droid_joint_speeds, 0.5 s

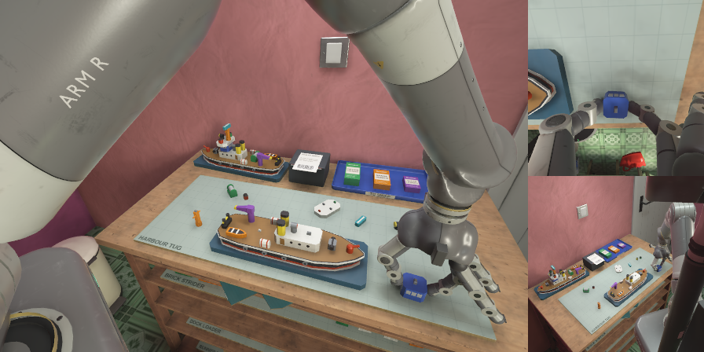R joints 19 44 -4 93 -9 50 30, 614 -216 41, 0 0 -100, 38 -93 0, 38, tips 0 -32 176, 30 123 158, 0 29 178, -30 120 161. Torso joints 702. Base. Camera 191 -269 505, 56 64 -53, 73 -68 -5

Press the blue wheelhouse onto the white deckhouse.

[-0.08, -0.09, -0.08, 0.04, 0.04, 0.07, 0.22, 0.87, 0.000, 0.052, -0.023, 0.000, -0.017, 0.014, 0.000, -0.073, -0.040, 0.000, -0.018, 0.015, 0.000, 0.000, 0.000, 0.000]
